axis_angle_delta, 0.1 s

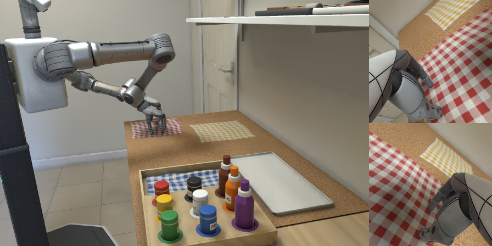R 544 -92 17, 2 -1 -100, 91 -42 2, 24, tips 14 20 135, 17 75 135, 7 47 80, -11 43 71. L 626 93 17, 2 -1 -100, -91 42 -2, 25, tips 13 -19 135, 17 -75 135, 7 -47 80, -11 -44 71. Base. Camera -193 -1450 568, 52 79 -32, 82 -56 -4

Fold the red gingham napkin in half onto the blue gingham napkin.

right position: 0.5 -0.3 -0.2; rotation: -0.45 -0.88 -0.15 0.4; gripper: 0.8; thumb: 0.1 0.9 -0.1; index: 0.0 0.0 0.0; middle: 0.0 0.0 0.1; ring: 0.0 0.0 0.0
left position: 0.5 -0.1 -0.3; rotation: -0.29 -0.95 0.09 0.5; gripper: 1.5; thumb: 0.2 -1.1 -0.2; index: 0.0 0.0 0.0; middle: -0.1 0.0 0.0; ring: 0.0 0.0 0.0
base: 0.0 0.0 0.0
